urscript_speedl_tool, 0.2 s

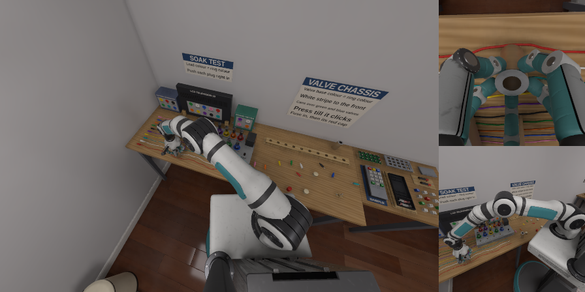R -298 876 530, 0 100 0, -27 0 96, 33, tips 0 -24 146, 23 -7 146, 15 20 146, -15 20 147, -23 -8 146. Base. Camera 951, 0 84 55, 100 0 0

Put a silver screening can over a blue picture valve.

speedl(in_tool([-0.004, 0.000, -0.092, 0.00, 0.00, 0.00]), a=5)
rq_move(225)
set_thumb([0.000, 0.000, 0.000])
set_index([0.000, 0.000, 0.000])
set_middle([0.000, 0.000, 0.000])
set_ring([0.000, 0.000, 0.000])
set_little([0.000, 0.000, 0.000])
set_base([0.000, 0.000, 0.00])
